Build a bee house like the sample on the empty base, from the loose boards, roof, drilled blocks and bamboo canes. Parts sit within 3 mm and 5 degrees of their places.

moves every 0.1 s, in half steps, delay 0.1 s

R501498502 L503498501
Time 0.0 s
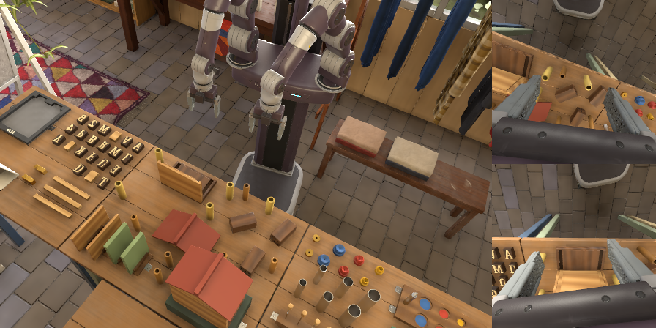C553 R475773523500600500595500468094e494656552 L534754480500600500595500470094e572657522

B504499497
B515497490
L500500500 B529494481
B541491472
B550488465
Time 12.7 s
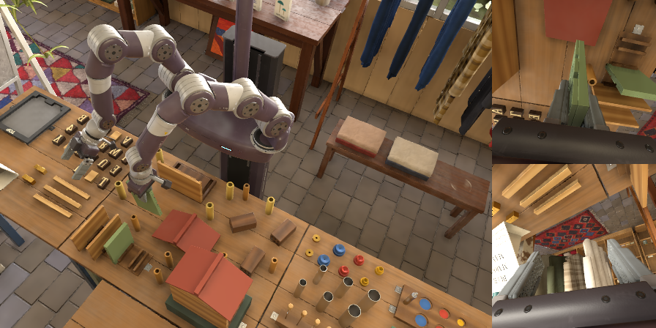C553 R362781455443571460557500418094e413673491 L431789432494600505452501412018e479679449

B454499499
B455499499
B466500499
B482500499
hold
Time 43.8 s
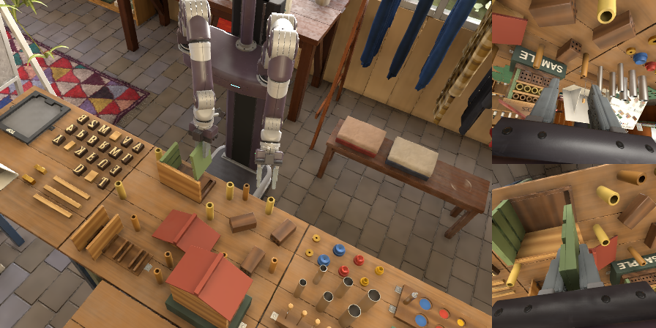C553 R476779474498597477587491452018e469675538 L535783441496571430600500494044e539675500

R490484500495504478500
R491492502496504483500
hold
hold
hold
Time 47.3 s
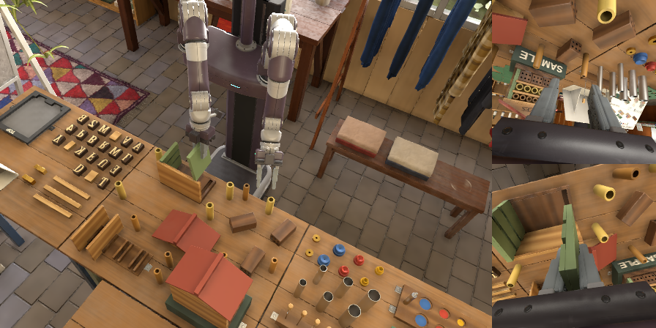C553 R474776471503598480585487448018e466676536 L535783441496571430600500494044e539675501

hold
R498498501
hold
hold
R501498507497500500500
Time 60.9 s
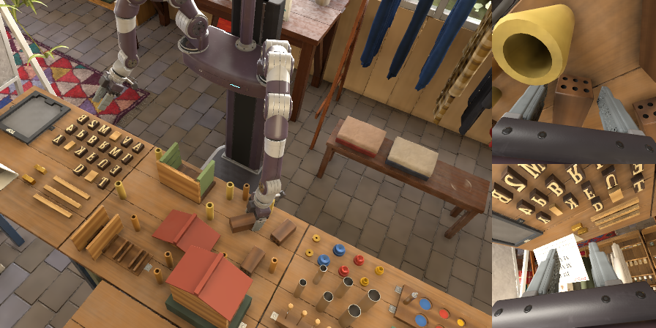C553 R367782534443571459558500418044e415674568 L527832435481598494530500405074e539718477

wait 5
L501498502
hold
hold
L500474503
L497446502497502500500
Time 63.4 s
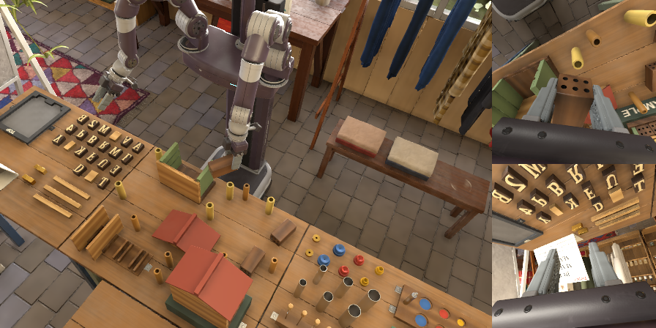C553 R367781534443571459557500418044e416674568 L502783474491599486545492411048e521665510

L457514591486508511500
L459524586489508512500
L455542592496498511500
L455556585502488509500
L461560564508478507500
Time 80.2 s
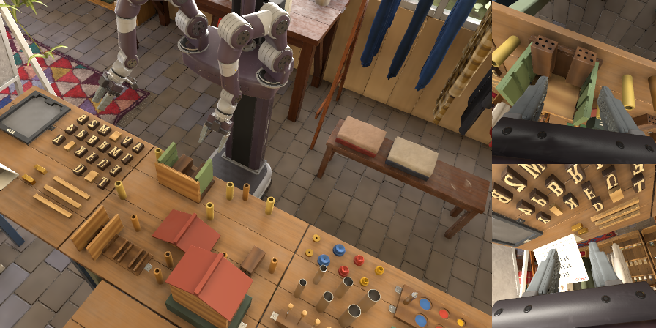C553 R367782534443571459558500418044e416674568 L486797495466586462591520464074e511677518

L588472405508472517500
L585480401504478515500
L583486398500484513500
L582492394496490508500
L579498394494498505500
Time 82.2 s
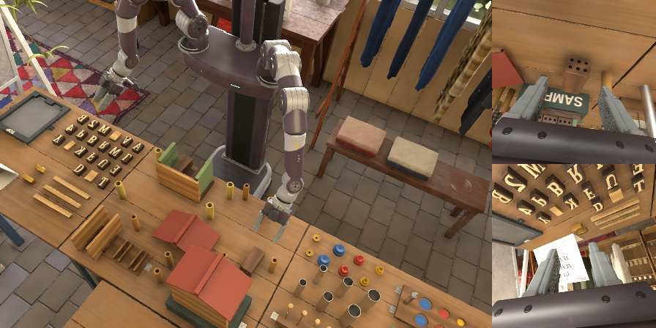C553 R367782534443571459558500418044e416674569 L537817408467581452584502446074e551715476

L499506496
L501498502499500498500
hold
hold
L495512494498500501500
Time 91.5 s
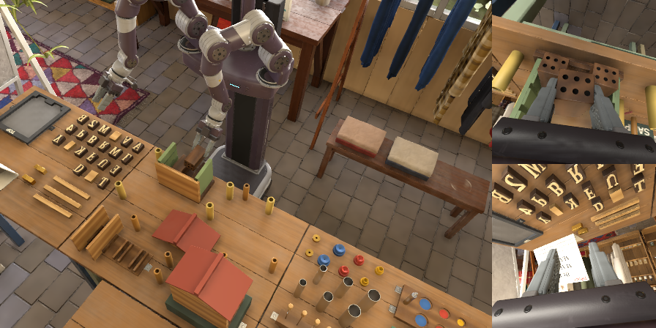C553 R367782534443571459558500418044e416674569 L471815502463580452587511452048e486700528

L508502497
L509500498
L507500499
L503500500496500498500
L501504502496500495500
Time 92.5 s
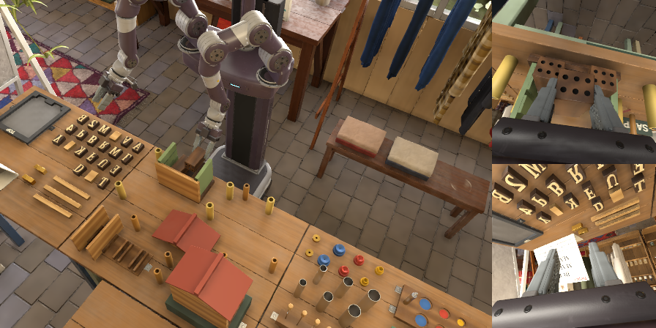C553 R367782534443571459558499418044e416674568 L471817502466580450587506452048e484702529

hold
hold
hold
hold
L502492503
L502484503
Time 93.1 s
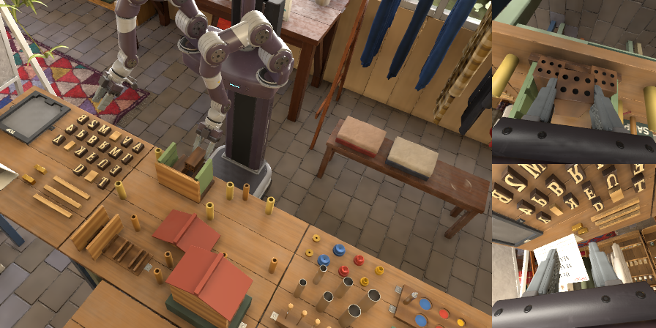C553 R367782534443571459558500418044e416674569 L471816502466580451587508452048e485701528

L502482503501500502500
L500484503501500504500
L500490503
L501494502
hold
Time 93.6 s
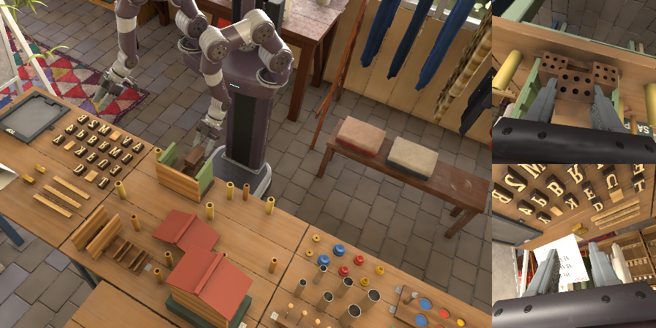C553 R367782534443571459558500418044e416674569 L471813503464580452587510452048e486699529

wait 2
L503502500501500502500
L503504500502500503500
L502508499
L503508500501500504500
L504506499
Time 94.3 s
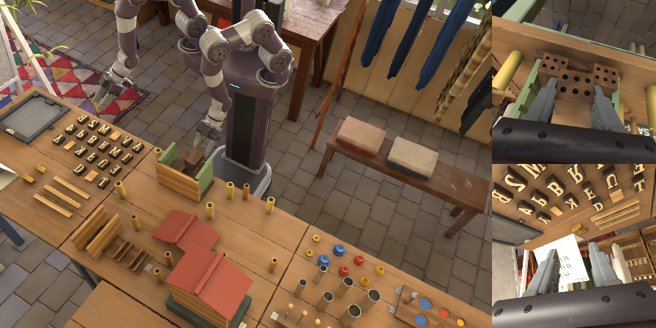C553 R367782534443571459558500418044e416674569 L471815502463580453587511452048e486700527

L504502499
L504500499
L506500501
L504502502499500498500
L501504502496500495500
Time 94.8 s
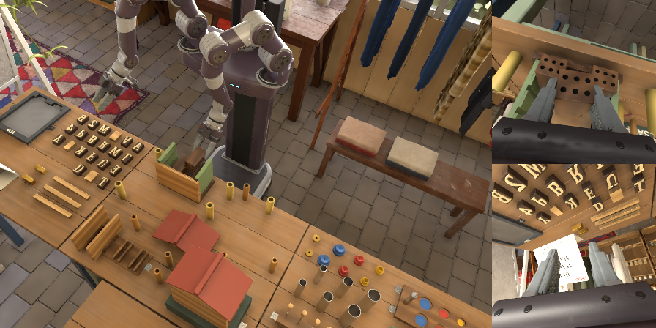C553 R367782534443571459558500418044e416674569 L472816502462580453587512452048e486701527

L498504501497500492500
L498506501495500491500
L500506503495500491500
L503498500501500502500
hold
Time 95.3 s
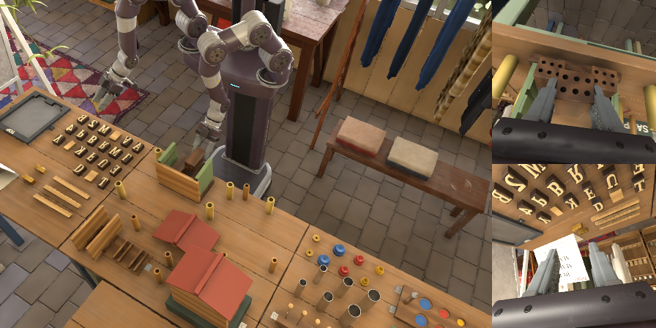C553 R367782534443571459558500418044e416674568 L471817503467580449587505452048e484702529

hold
hold
hold
hold
L504492502
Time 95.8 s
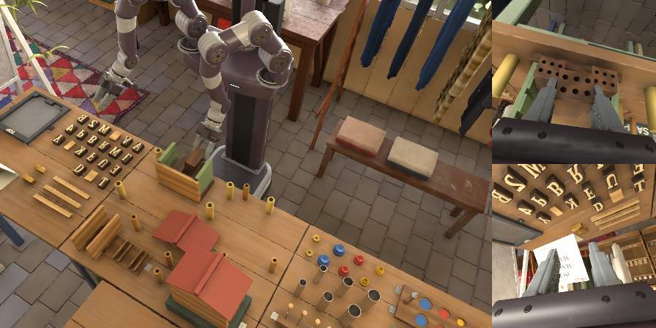C553 R367782534443571459558500418044e416674569 L471817502466580451587508452048e485702528

L504486502501502502500
L502482503501502504500
L502484503501500504500
L502490503
L501494502
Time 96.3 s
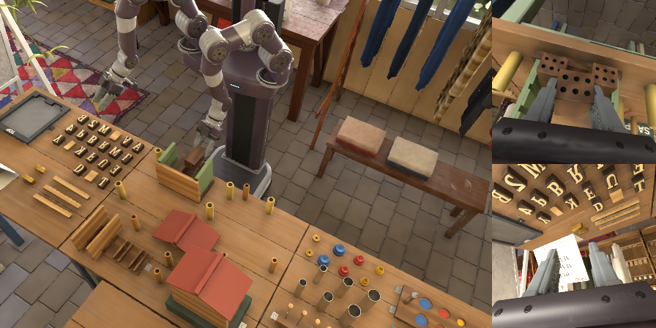C553 R367782534443571459558500418044e416674569 L471814503464580452587510451048e486699528

hold
hold
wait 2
L504498502
L506498501
hold
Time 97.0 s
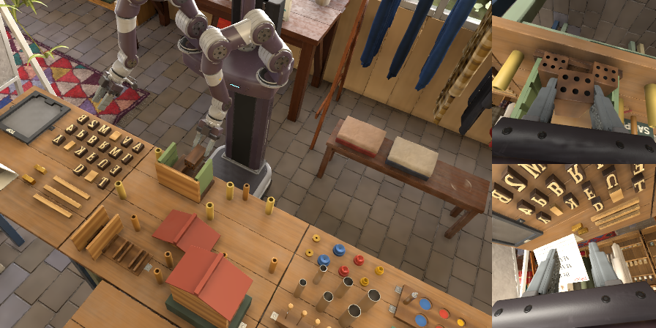C553 R367782534443571459558500418044e416674569 L471813503464580452587510451048e487699528

hold
hold
R515476509 L509476505500500503500
R528454516498500501500 L517448509
R543434519498498504500 L527414504497498505500
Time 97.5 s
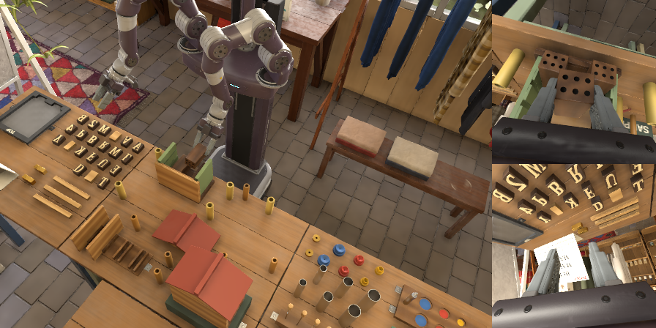C553 R369778535443571459558499418044e420670571 L473809504463580452587511451048e489694529

R552426517497496505500 L536392494495498507500
R543440509498494504500 L548384477492500506500
R534460501497494502500 L557390462489502506500
R541460493497494500500 L570406447488502504500
R558448487496492498500 L582426432487500500500
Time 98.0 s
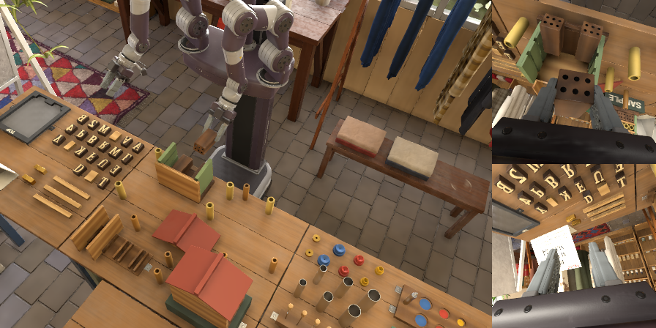C553 R380764537443568455561499421044e432659578 L486781497458574448585513449048e511669528

R582436478497488492500 L594450422486496498500
R602432467496484485500 L598476424489494496500
R612438457499478480500 L584500438493494495500
R615448449505474478500 L563514454496496495500
R616462441518466478500e540472524 L545522469499498496500e521512478
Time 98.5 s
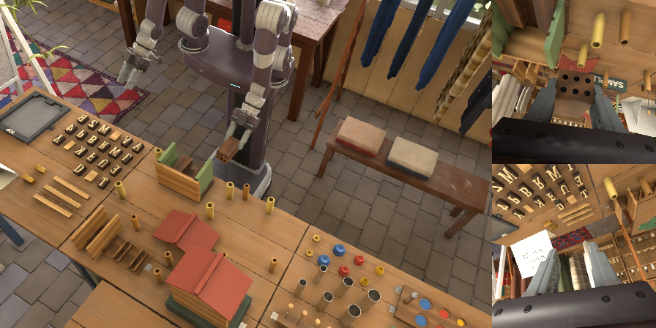C553 R406748528459574447572491431044e453649590 L507777480461572442587507451048e531666518

R617478435527460479500e514486504 L535528480502498496500e523522464
R612498431532462479500 L536548487508500497500
R607514432535468480500e494502438 L539570494515500496500e517528466
R596526434535476483500e494498454 L536574500516500498500e529554444
R574536446529486485500e494518413 L526562507514502499500e518532458
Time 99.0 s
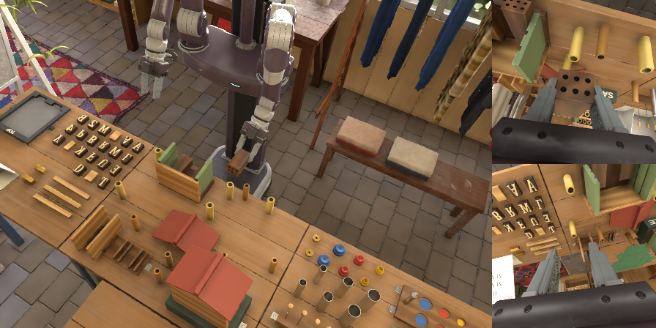C553 R431748512486592463587493452044e454648581 L517791477464578449587509451048e538677506

R551536462523494490500e495512443 L513540510e514534463
R530526476514498492500 L505514506503500500500e505514481
R521536481512498493500
R522550473515498493500
R521578463521498494500
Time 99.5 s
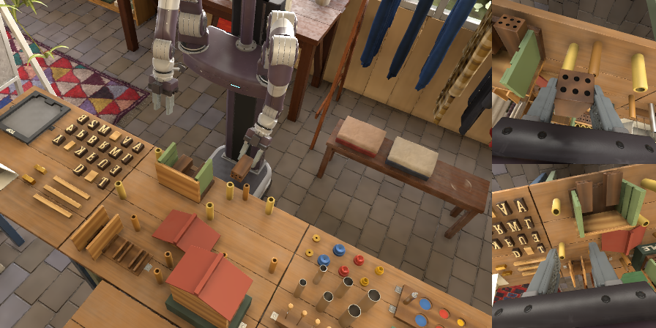C553 R440758503494597478588495453044e453655564 L519796478463580452587511451048e540681502

R515602455522498495500
R507618461517498496500
R500622474512498498500
R498604491506500498500
R498578501
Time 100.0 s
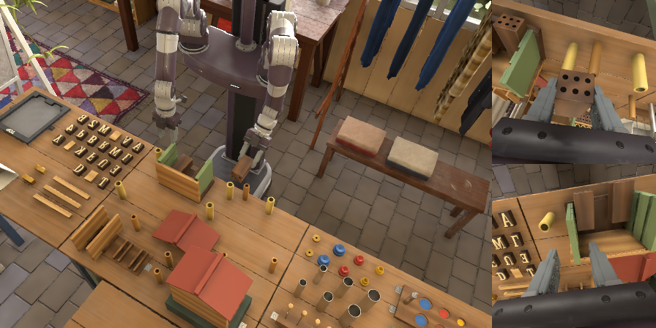C553 R442787494497600494589500454044e451675540 L518796478463580452587511451048e540681502

R498544504
R500518503
hold
hold
hold
hold
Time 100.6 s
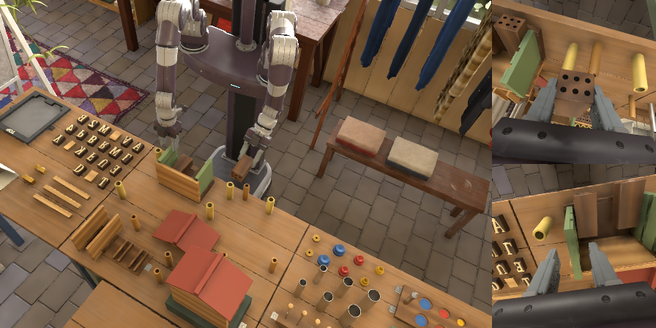C553 R442793494497600493589499454044e450679537 L518796478463580452587511451048e540681502

L498498504
R500496503 L495496504
hold
hold
hold
R499518506500502503500
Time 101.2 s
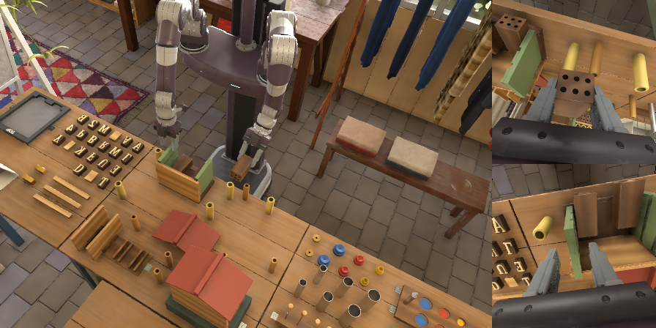C553 R442793494497600493589499454044e450679537 L518796478463580452587511451048e539681502

R498538507
R497556505500502503500
R497566502
R497562500
R498548501 L500498503
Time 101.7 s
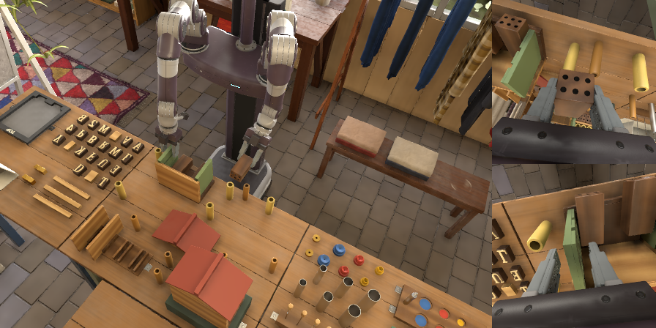C553 R441807494495600494588501452044e450689531 L518796478463580452587511451048e539681502

R498528501
R500512503
hold
hold
hold
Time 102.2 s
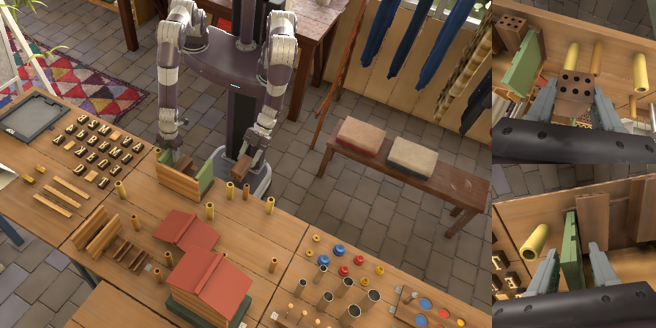C553 R441811494495600493588501452044e449693530 L518796478463580452587511451048e539681502

R498498501500502500465
hold
hold
R500500503
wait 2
R500498503498500501500
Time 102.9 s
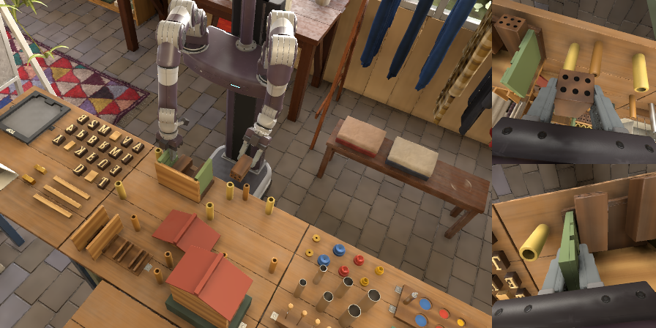C553 R441811494495600493588501452018e449693530 L518796478463580452587511451048e539681502

R500500503496500501500
R498500501494500502500
R498500501494500502500
R499498498494500502500
R499500498492500503500
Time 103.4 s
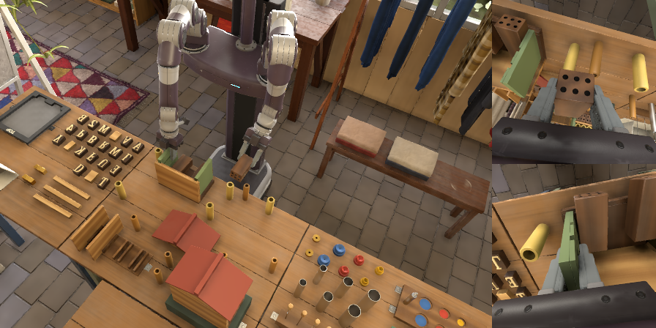C553 R441811494494599490588500452018e450692531 L518796478463580452587511451048e539681502

hold
hold
R497502500
hold
hold
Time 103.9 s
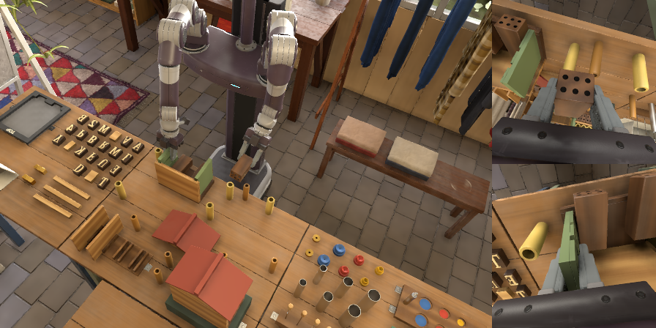C553 R441811494494599489588500452018e450692531 L518796478463580452587511451048e539681502

R498504501
R498504501498500501500
R498506501
R498506501500500500500
hold
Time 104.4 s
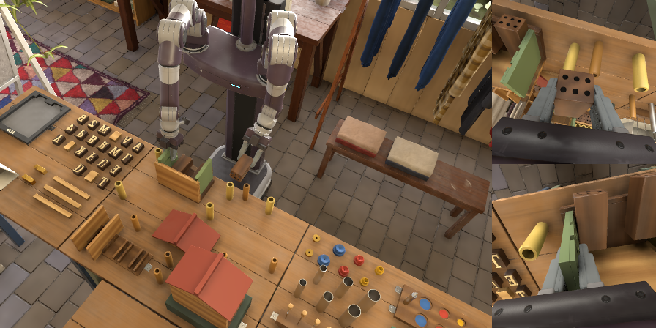C553 R441811494494599489588500452018e450692531 L518796478463580452587511451048e539681502

hold
hold
R498502501
R498498501
R498498501497500502500
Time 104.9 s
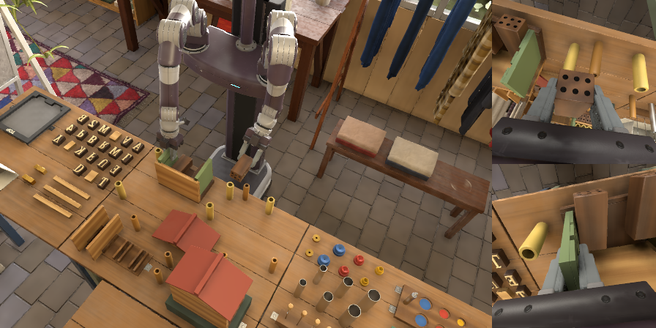C553 R441811494494599489588500452018e450692531 L518796478463580452587511451048e539681502

R497496500494498502500
hold
hold
R500498500498502501500
hold
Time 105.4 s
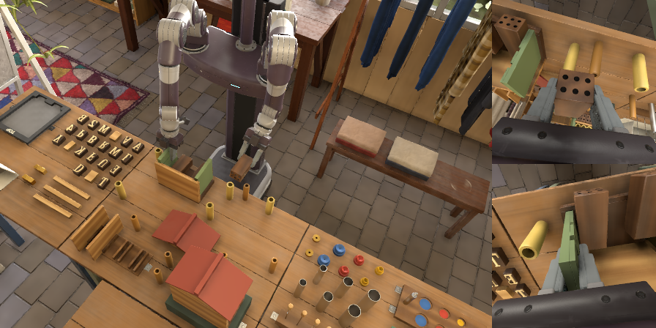C553 R441811494493599487588500452018e450692531 L518796478463580452587511451048e539681502

R500498500498500501500
hold
hold
hold
R497496500
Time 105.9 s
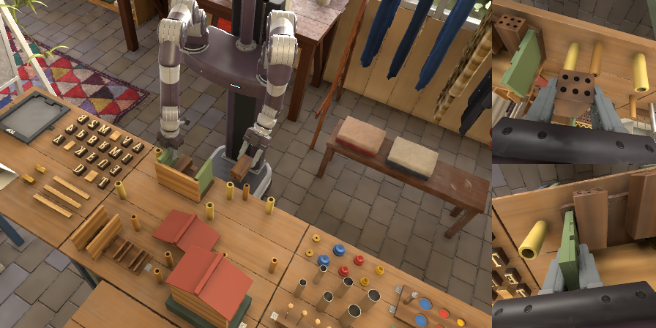C553 R441811493492599487588501452018e450692531 L518796478463580452587511451048e539681502

R497498500
R497500500
R497502500
R497502500498498501500
R497504500
